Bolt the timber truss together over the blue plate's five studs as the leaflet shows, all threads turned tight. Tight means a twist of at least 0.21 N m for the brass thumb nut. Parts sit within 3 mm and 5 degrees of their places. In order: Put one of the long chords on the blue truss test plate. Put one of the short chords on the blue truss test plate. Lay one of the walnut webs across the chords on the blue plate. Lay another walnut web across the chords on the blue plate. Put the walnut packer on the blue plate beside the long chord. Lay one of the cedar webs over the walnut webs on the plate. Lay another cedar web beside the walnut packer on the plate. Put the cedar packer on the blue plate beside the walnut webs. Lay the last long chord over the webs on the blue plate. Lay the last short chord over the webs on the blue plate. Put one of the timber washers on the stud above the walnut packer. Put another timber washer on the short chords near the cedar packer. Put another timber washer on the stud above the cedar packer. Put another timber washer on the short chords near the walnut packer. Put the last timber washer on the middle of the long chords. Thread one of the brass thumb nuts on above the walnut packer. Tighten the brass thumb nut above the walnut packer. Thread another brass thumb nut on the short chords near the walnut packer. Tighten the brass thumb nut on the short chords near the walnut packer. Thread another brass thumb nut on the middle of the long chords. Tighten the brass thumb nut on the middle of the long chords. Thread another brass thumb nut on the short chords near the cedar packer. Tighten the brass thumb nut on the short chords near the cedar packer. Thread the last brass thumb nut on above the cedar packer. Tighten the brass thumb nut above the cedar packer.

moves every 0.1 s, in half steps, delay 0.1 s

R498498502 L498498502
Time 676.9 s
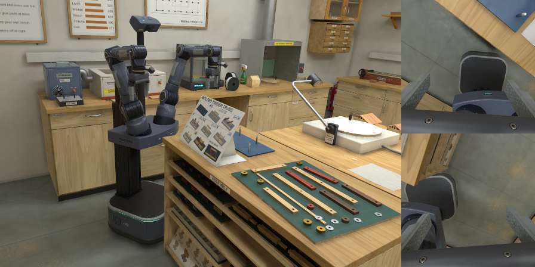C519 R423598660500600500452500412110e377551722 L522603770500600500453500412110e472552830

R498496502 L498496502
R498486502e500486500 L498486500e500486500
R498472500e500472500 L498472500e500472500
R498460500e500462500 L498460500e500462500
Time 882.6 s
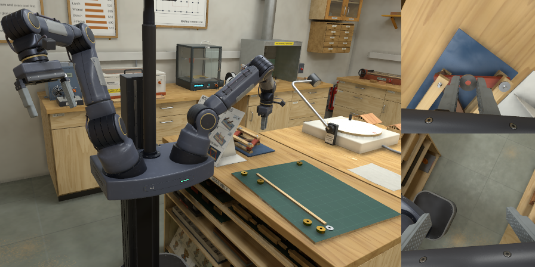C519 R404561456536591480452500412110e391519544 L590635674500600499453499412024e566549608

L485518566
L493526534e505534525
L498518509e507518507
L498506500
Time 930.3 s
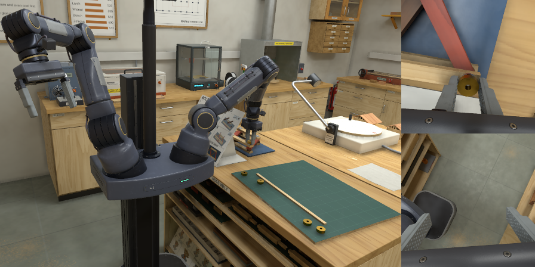C519 R404561456535591480452500413110e391519544 L572653653500600500541500409029e568544594

L498498498500612498500
L498498498500612498500
L498498498500612500500
L498498498502612500500
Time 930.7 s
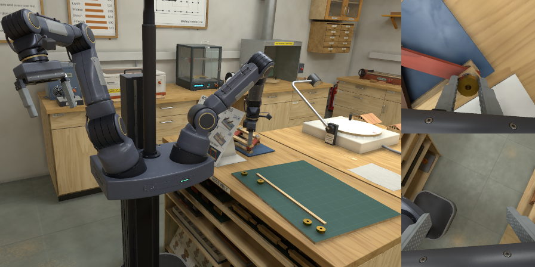C519 R404561456535591480452500413110e391519544 L572653653500600499460500409029e563540598

L498498498502614498500e482488514
L498498498500612498500
L498498498502610500500
L498498498502604500500
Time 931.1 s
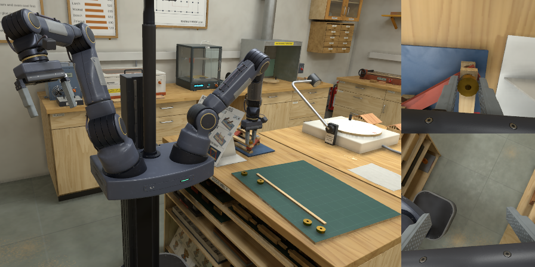C519 R404561456535591480452500413110e391519544 L572653653500600500405500470029e559538601

L500498498500566498500
hold
hold
L498498498500500500500
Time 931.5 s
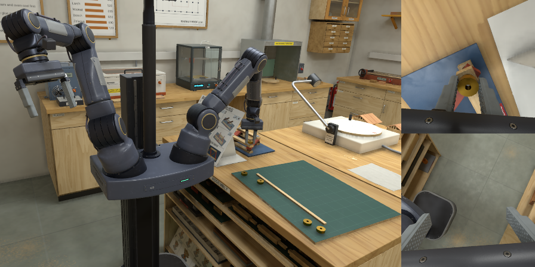C519 R404561456535591480452500413110e391519544 L572653653500600500400500499029e558537602

hold
hold
L498498498500500500510
L498498498500500500509
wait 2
L500498500
hold
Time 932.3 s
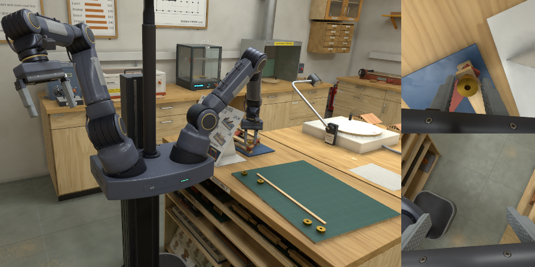C519 R404561456535591480452500413110e391519544 L572653653500600500400500499038e558537602

L500500500500492500500
L500498498500452500500
L500498498500410500500
L500500498500390500500
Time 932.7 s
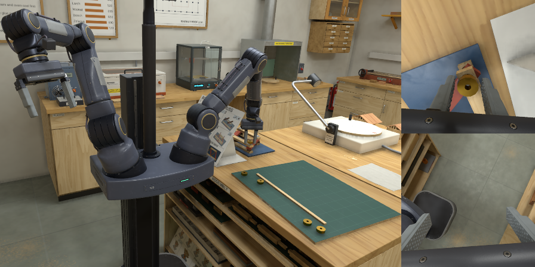C519 R404561456535591480452500413110e391519544 L572652653500600500403500474038e559537601

L500500500500390500500
L500500500498388500500e525516481
L498498500498386500500
L500498500500390500500
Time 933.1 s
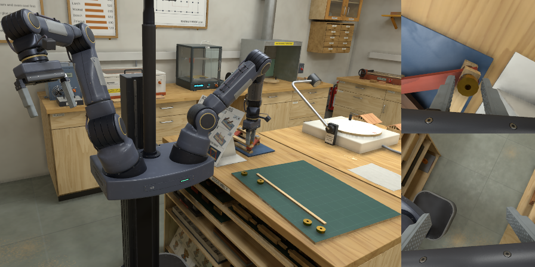C519 R404561456535591480452500413110e391519544 L572653653500600499454500411038e564541597

L500500498500388500500
L498500498498386500500e524522479
L498500500498386502500
L500498500500386502500
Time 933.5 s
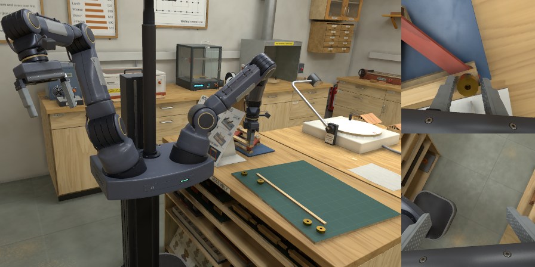C519 R404561456535591480452500413110e391519544 L572653653501600500536499407038e569545593

L500498500500386500500
L498500498498388500500
L498500498498390500500e525528483
L500500500500388500500
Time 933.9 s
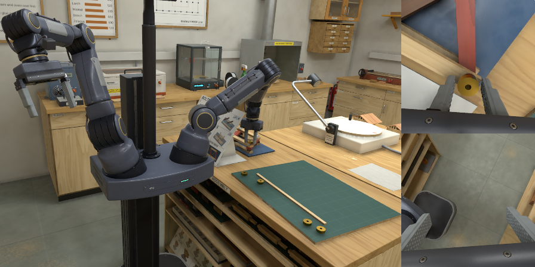C519 R404561456535591480452500413110e391519544 L572653653500600499594500465038e573550589

L500500498500388500500
L498498500500386500500
L498498500500388500500e521530484
L500500500498386500500
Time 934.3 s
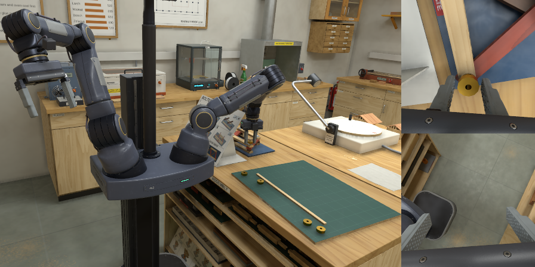C519 R404561456535591480452500413110e391519544 L572652653500600500588500547038e578555586

L500500498498388500500
L498498500500388500500e516530487
L498498500500390500500
L500500498498388500500
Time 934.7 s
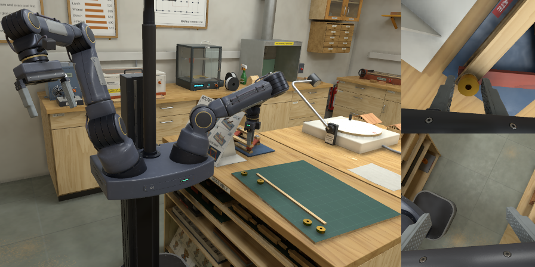C519 R404561456535591480452500413110e391519544 L572653653500600500523500597038e581562583

L500500498498386500500e513528491
L498498500500386502500
L498500500500394502500
L500500500500436500500e507516495
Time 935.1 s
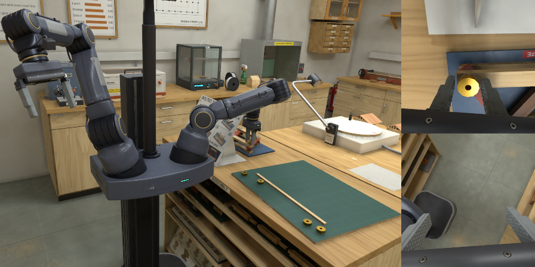C519 R404561456535591480452500413110e391519544 L572653653500600500443500582038e584567581

hold
L498498498
L498498498500500500500
hold
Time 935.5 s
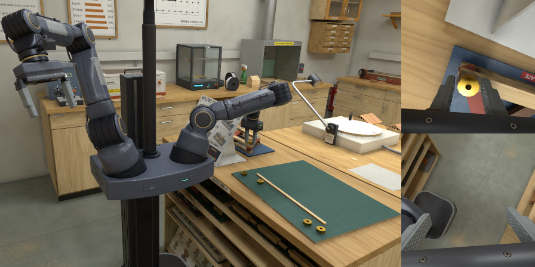C519 R404561456535591480452500413110e391519544 L572653653500600500428500570038e584568581

hold
L498500500500500500485
hold
hold
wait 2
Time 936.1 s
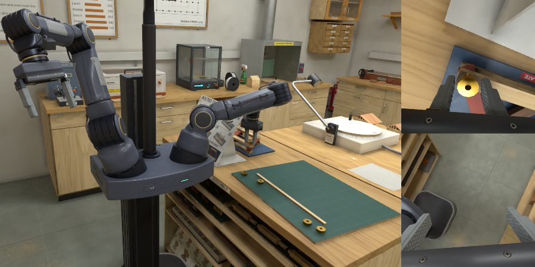C519 R404561456535591480452500413110e391519544 L572653653500600500428500570030e584568581

hold
L498498500500508500500
L498498500500548500492
L498498500500588498500e491480508
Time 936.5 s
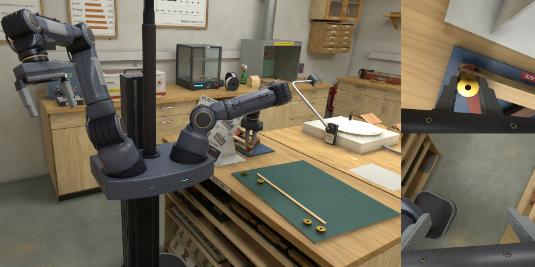C519 R404561456535591480452500413110e391519544 L572653653500600500433500574029e584567581

L500498498500610498500
L500498498502612500500
L500498498502610498500e489476508
L500498498500614498500
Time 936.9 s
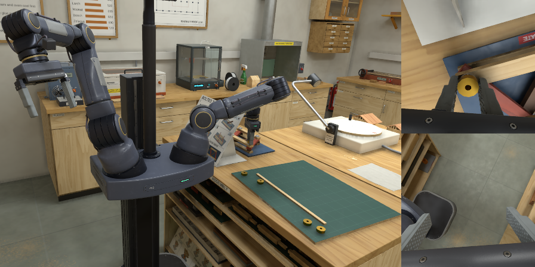C519 R404561456535591480452500413110e391519544 L572653653500600500507500600029e581562583

L498498498500612500500
L498498498500614500500
L498498498502614498500e484474511
L500498498502614498500
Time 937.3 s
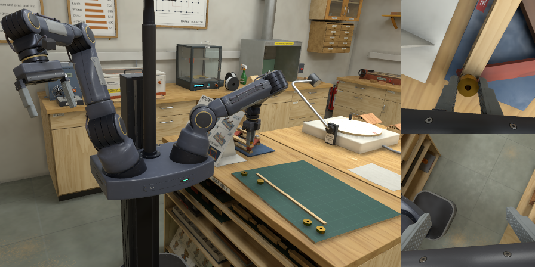C519 R404561456535591480452500413110e391519544 L572653653500600500579500562029e578556586

L500498498500614498500
L500498498500612500500
L498498498500614500500
L498498498500610498500e481476516
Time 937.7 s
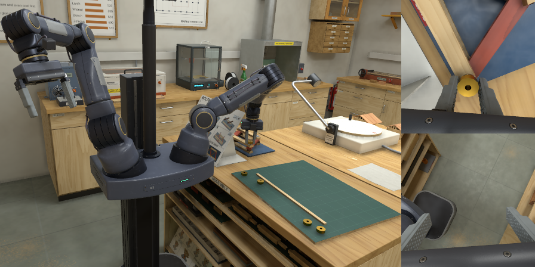C519 R404561456535591480452500413110e391519544 L572653653500600500598500481029e573549590

L498498498500610498500
L498498498500612498500
L498498498500614498500
L498498498500612498500
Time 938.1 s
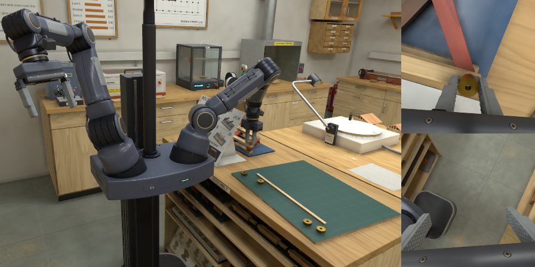C519 R404561456535591480452500413110e391519544 L572653653500600500552500415029e569544593

L498498498500614500500e478482515
L498498498500604500500
L498498498500564500500
L498498498500524498500
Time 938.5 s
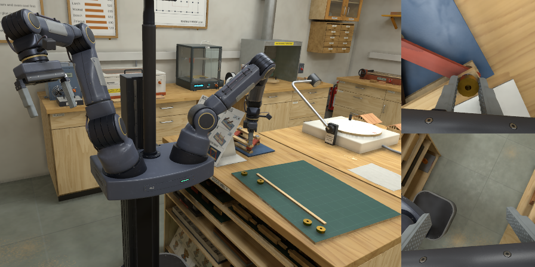C519 R404561456535591480452500413110e391519544 L572653653500600499477499403029e565541597

hold
hold
L498498498500500500510
L498498498500500500509
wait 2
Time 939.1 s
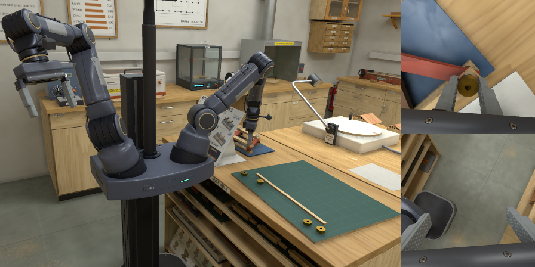C519 R404561456535591480452500413110e391519544 L572653653500600499472499404029e564541597

hold
L500498500502498500500
L500498500502492500500
L500498500500456500500
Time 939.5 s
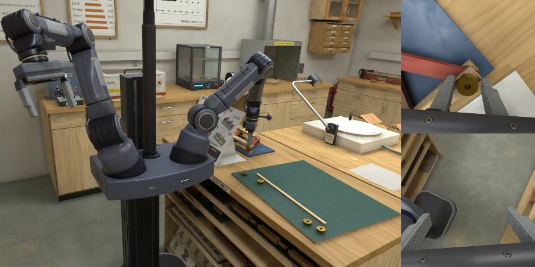C519 R404561456535591480452500413110e391519544 L572653653500600500473500404038e564541596

L500500500498416500500
L500500500498398500500e525522481
L500498500500396500500
L500498498500396502500
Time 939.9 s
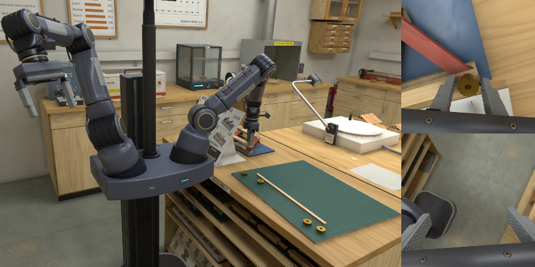C519 R404561456535591480452500413110e391519544 L572653654501600500533499406038e569545593

L498500498498398500500
L500500500498398500500e524524485
L498498500500402500500
L500500498500436500500
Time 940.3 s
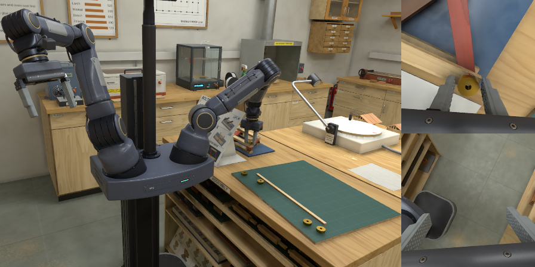C519 R404561456535591480452500413110e391519544 L572653653500600499590500456038e573549590

hold
hold
hold
L500498500500500500485
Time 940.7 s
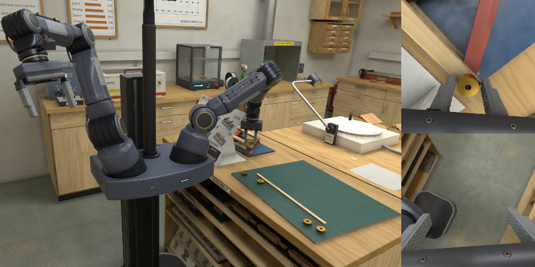C519 R404561456535591480452500413110e391519544 L572653653500600500596499473038e574550589

hold
hold
hold
hold
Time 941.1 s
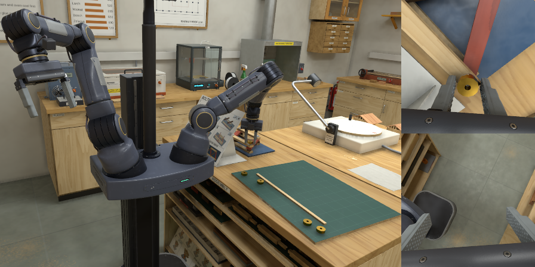C519 R404561456535591480452500413110e391519544 L572653653500600500596500473029e574550589

hold
L498498498500508500500
L498498498500546500492
L498498498500586500500e484482511
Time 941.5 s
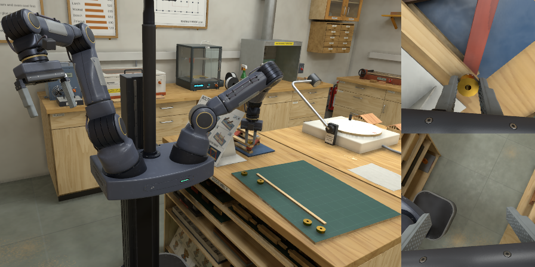C519 R404561456535591480452500413110e391519544 L572653653500600500592500460029e573549590

L498498498502606500500
L498498498502608498500
L498498498500612498500e479480518
L500498500500612500500
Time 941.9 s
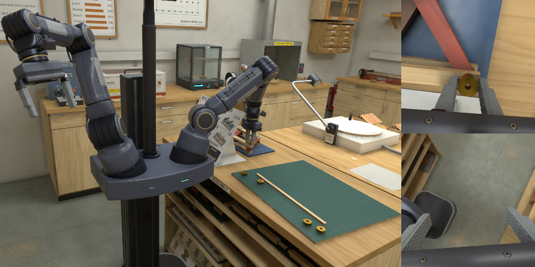C519 R404561456535591480452500413110e391519544 L572653653500600500535499406030e568544594

L502498500502610500500
L500498500502608498500
L500498498500610498500
L500498498500602500500
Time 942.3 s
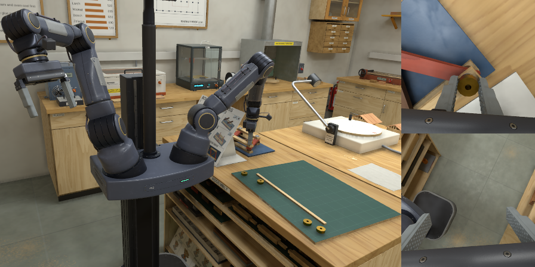C519 R404561456535591480452500413110e391519544 L572653654500600500456500410030e563540598

L500498498500566500490
L498498498500526500490
hold
hold
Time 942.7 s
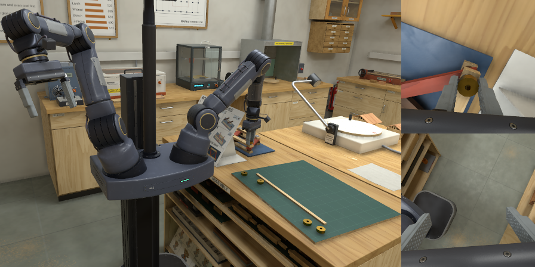C519 R404561456535591480452500413110e391519544 L572653653500600500432500427028e562539599

L498498498500500500504
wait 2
L498498498500498500512
hold
L500498500
hold
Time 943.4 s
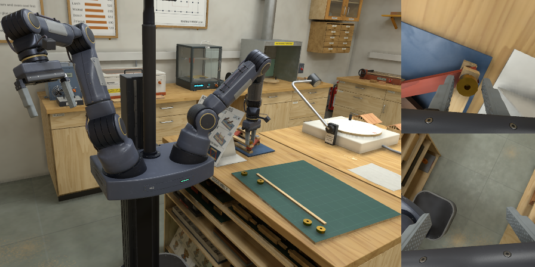C519 R404561456535591480452500413110e391519544 L572653653500600500432500426040e562539599

L500486500
L500462498
L514446477500486500500e481468465
L537442442500460500500e478462443
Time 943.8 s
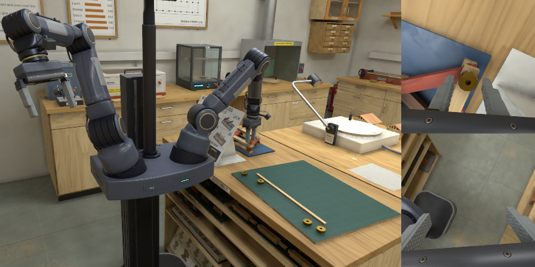C519 R404561456535591480452500413110e391519544 L573646652500600500435500424040e559535595

L554448412500442500500
L560456400500432500500
L554464393498430500500
L542472383498428500500
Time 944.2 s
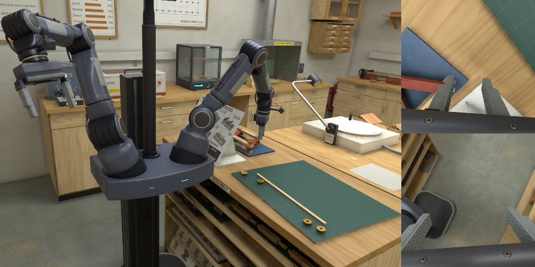C519 R404561456535591480452500413110e391519544 L586636631501600500478500403040e552526582

L521484382498432502500e458470455
L498496378498438502500e456474464
L482508379498444500500e452474473
L466518380498450500500e456478474
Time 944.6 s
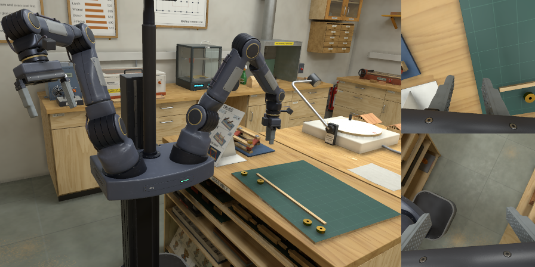C519 R404561455535591480452500413110e391519544 L587635605500600500525500403040e542520574

L458522380498454500500e464484460
L456522380500454500500
L456522384500456500500
L455522389498458500500
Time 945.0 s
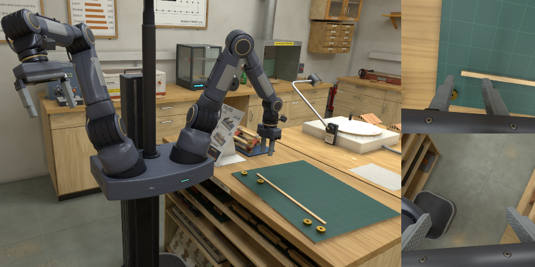C519 R404561455535591480451500413110e391519544 L578640580500600501556500417040e535518562

L461520406498464500500
L474514432498474500500
L485508458498484500500
L492502481
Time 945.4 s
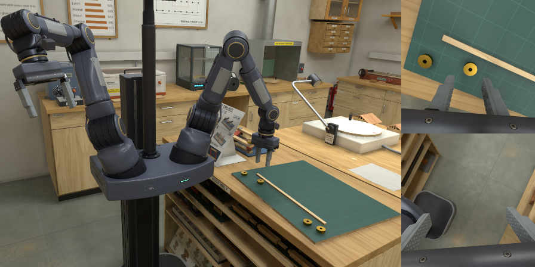C519 R404561455535591480452500413110e391519544 L571644564500600500572500430040e531520550

hold
hold
hold
L500500502500500500500
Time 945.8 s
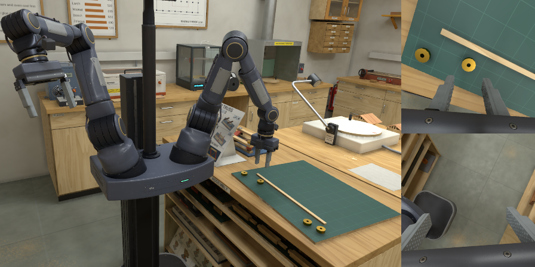C519 R404561455535591480452500413110e391519544 L571644564500600500572500431040e531519550

L500502502
L500516500
L502534500
L502554502500498500500
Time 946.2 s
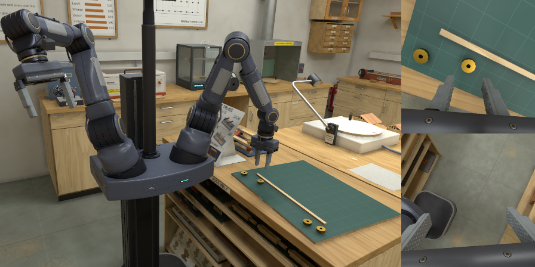C519 R404561455536591480452500413110e391519544 L571647564500600500572500431040e535521550

L502570502
L500568502
L500552502
L500538500
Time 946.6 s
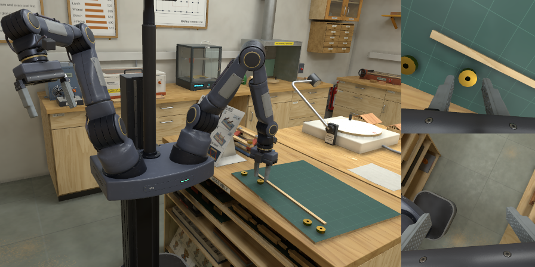C519 R404561455536591480452500412110e391519544 L572661564500600500573500431040e550529550

L500526500
L498514500
hold
hold
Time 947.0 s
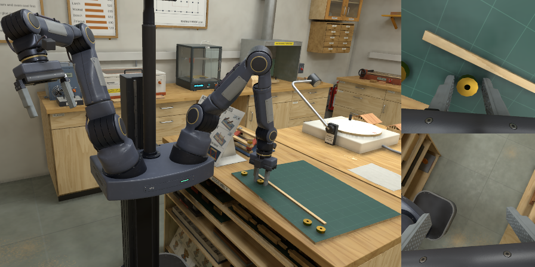C519 R404561455535591480452500413110e391519544 L572665564500600500573500431040e554531552

hold
L498500500500500500477
hold
L500500502
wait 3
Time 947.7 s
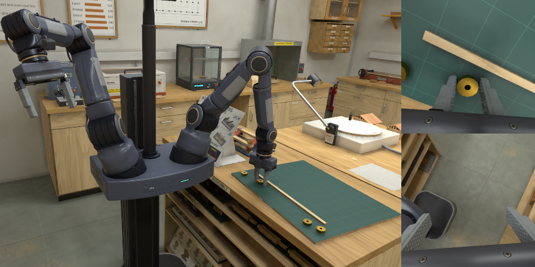C519 R404561455535591480452500413110e391519544 L572665564500600500573500431029e554531552

L498486500
L500464500
L500440510500492500500
L502416532500480500500e424456497
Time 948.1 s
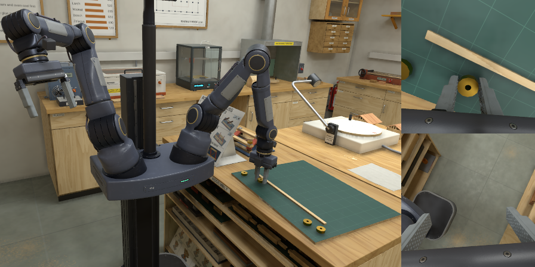C519 R404561455535591480452500413110e391519544 L572660564500600500573500432029e547527551

L505408556500464500500e424458505
L509410578500448500500e438470508
L513416593500440502500e459484500
L514418599500436502500
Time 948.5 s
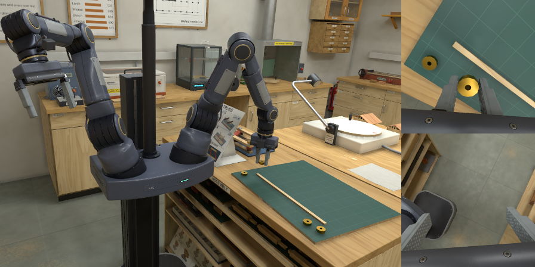C519 R404561455535591480452500413110e391519544 L573641577501600499590499457029e533519552

L514418599502436500500
L512416600502434500500
L512416602500432502500
L514418599500436502500
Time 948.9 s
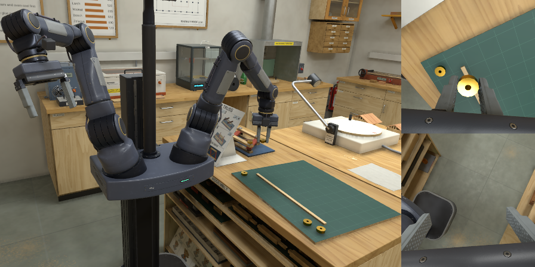C519 R404561455535591480452500413110e391519544 L576623598501600500600499504029e534521550

L515422605500432500500
L514434611502428500500
L514454609502428500500
L511480596500438500500e519494584
